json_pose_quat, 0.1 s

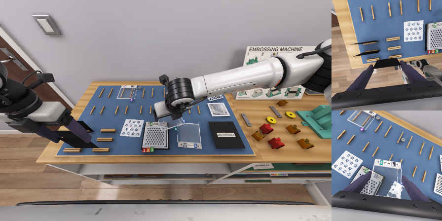R 467 -15 934, 41 9 -91, 32 -95 5, 111. L 323 332 990, 0 0 -100, 0 -100 0, 99. Base. Head 0 50. Camera 147 0 1354, 64 0 -77, 0 -100 0
{"right": {"position": [0.467, -0.015, 0.934], "rotation": [0.009, -0.963, -0.163, -0.214], "gripper": 0.111}, "left": {"position": [0.323, 0.332, 0.990], "rotation": [0.000, -1.000, -0.001, -0.001], "gripper": 0.099}, "base": [0.000, 0.000, 0.000], "head": [-0.001, 0.874]}

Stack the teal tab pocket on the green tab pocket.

{"right": {"position": [0.455, -0.016, 0.935], "rotation": [0.003, -0.968, -0.088, -0.233], "gripper": 0.107}, "left": {"position": [0.323, 0.333, 0.990], "gripper": 0.094}, "head": [0.002, 0.873]}
